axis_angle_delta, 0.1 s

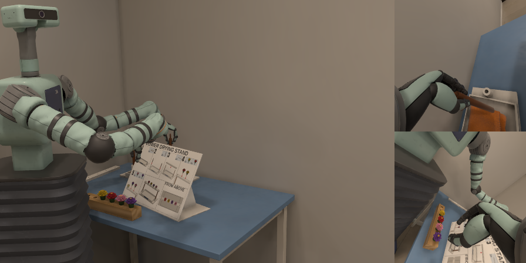R 350 26 306, -18 20 -96, -52 81 26, 15, tips 13 20 104, 13 59 105, 6 36 62. L 469 592 226, -1 -2 -100, -97 -23 1, 8, tips 13 -27 104, 19 -47 105, 5 -49 105. Base. Camera 551 -1570 746, 3 98 -21, 100 -3 -2

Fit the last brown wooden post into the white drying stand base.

right position: 0.0 0.0 0.0; thumb: 0.0 0.0 0.0; index: 0.0 0.0 0.0; middle: 0.0 0.0 0.0
left position: 4.6 0.4 -0.7; rotation: 0.10 0.02 0.99 9.0; gripper: 0.0; thumb: 0.0 -1.2 -0.4; index: 0.0 0.5 -0.2; middle: 0.0 0.8 -0.4
